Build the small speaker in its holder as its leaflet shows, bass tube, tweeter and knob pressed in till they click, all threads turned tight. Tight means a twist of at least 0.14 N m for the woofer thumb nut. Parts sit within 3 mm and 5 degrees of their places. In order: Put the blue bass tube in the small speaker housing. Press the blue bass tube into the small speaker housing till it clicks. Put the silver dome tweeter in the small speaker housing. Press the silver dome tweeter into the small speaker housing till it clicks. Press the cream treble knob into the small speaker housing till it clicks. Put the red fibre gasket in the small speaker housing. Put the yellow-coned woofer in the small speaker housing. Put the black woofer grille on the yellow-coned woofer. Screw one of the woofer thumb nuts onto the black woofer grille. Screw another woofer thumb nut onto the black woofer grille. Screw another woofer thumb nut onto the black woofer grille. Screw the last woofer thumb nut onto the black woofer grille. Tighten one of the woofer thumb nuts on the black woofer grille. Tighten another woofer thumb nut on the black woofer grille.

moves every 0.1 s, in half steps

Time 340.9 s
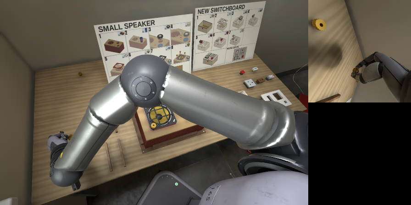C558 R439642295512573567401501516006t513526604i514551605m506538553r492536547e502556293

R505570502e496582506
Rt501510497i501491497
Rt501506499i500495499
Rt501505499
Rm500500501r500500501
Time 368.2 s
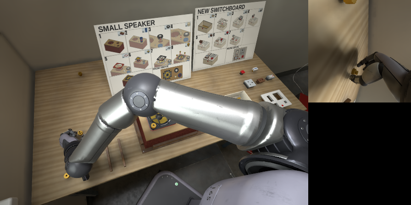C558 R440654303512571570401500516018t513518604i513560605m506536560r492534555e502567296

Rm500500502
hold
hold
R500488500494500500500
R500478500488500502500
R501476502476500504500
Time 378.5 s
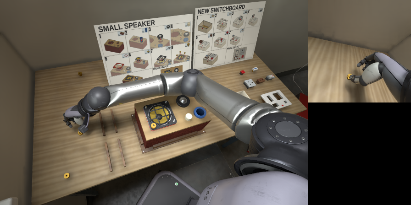C558 R440642306489595471406500533018t513518604i513561605m506536562r492534555e540597330

hold
hold
hold
Re495474508
R499500496e489448517
R499498498e486430520
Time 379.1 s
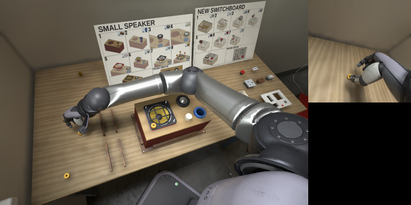C558 R440642306490595471406500533018t513518604i513561605m506536562r492534555e539594331

Re481420518
Re479418512
Re477416506
Re477418500
Re472416493
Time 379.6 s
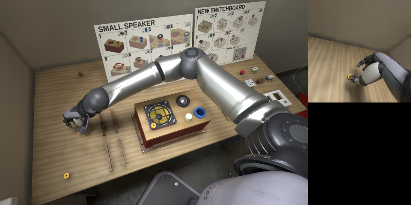C558 R440642305489595471406500533018t513518604i513561605m506536562r492534555e535577333

hold
hold
hold
hold
Re447396455
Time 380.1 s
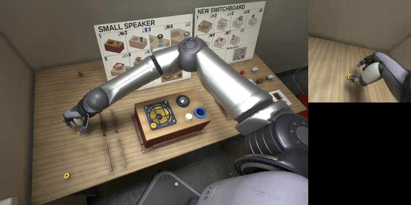C558 R440642306490595471406500534018t513518604i513561605m506536562r492534555e532570333

Re440382445
R501496504
hold
hold
hold
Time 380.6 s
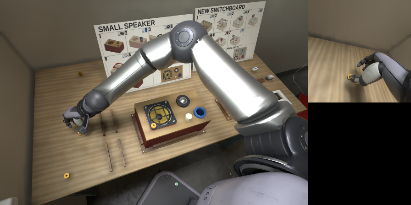C558 R440642306490595471406500534018t513518604i513561605m506536562r492534555e525556326

hold
R501508502492500503500
R503518508481500507500
R508532516470500511500
R509542520462500514500
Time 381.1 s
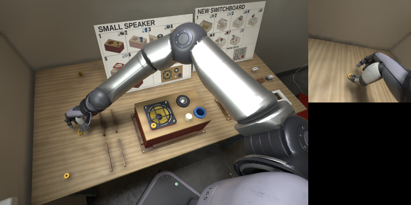C558 R440645307487592463406500533018t513518604i513561605m506536562r492534555e525558327

R507544514461500514500
R504542505462500514500
R497538492474500510500
R495534487
R497524486
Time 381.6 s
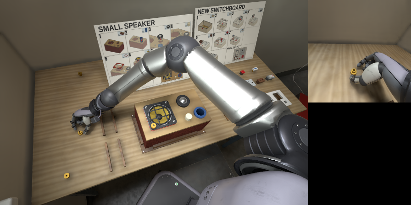C558 R440653307480580444406500533018t513518604i513561605m506536562r492534555e524567327

R498512490
hold
hold
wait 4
Rt500504500i500492500
Ri500491500
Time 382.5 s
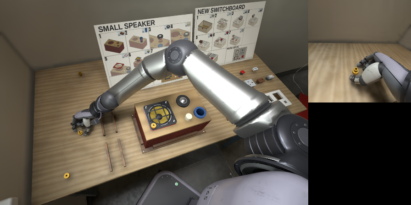C558 R440654306480580443406500533017t513519604i513560605m506536562r492534555e524569327

Ri500495500
Rt500503500i500496500
Rt499503500
Rt499503500
Rt500504500
Rt500502500i500496499
Rt500506499i501492498m500500499r500500499
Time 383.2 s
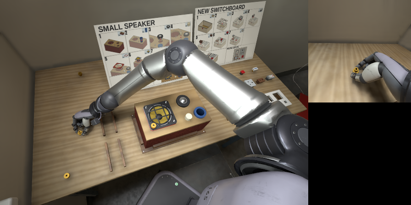C558 R440654306480580443406500533007t513524604i513552606m506536562r492534555e524569327

Rt500509497i502488496m500500497r500500497
Rt500511497i502488496
Rt500511497m500500497
Rm500500497r500500498
Rr500500498
Rm500500497r500500498
hold
